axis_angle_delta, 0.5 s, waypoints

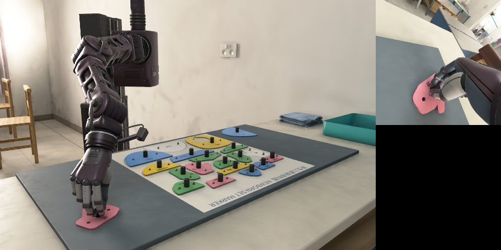R 210 -772 34, 0 0 -100, 1 -100 0, 9, tips 13 27 105, 20 48 105, 5 50 106, -8 34 56, -18 32 50. Base. Camera 474 -1296 333, -16 96 -23, 99 17 0

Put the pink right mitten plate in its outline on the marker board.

position: 0.0 0.0 -0.1; rotation: 0.88 0.47 0.09 0.1; gripper: 0.0; thumb: 0.0 0.6 -0.1; index: -0.1 -0.3 -0.1; middle: 0.0 -0.1 -0.1; ring: 0.0 0.0 -0.3; little: 0.0 0.1 -0.2
base: 0.0 0.0 0.0
